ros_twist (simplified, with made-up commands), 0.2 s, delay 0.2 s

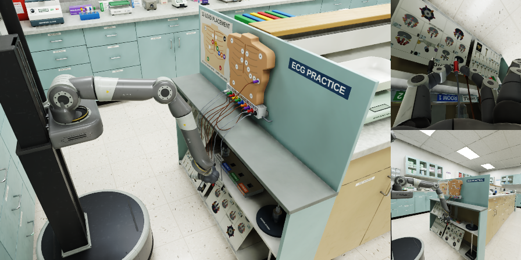R 664 -114 438, 37 31 -88, -53 84 7, 20, tips 0 -23 176, 30 122 159, 0 20 178, -30 124 157. Base. Camera 135 -1157 1580, 32 77 -56, 92 -39 -2

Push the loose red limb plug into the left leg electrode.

twist: {linear: {x: 0.000, y: 0.000, z: 0.000}, angular: {x: 0.00, y: 0.00, z: 0.00}}
gripper: {position: 0.000}
thumb: {thumb_x: 0.000, thumb_y: 0.021, thumb_z: 0.000}
index: {index_x: 0.000, index_y: 0.000, index_z: 0.000}
middle: {middle_x: 0.000, middle_y: -0.019, middle_z: 0.000}
ring: {ring_x: 0.000, ring_y: 0.000, ring_z: 0.000}
cmd_vel: {linear: {x: 0.000, y: 0.000}, angular: {z: 0.00}}
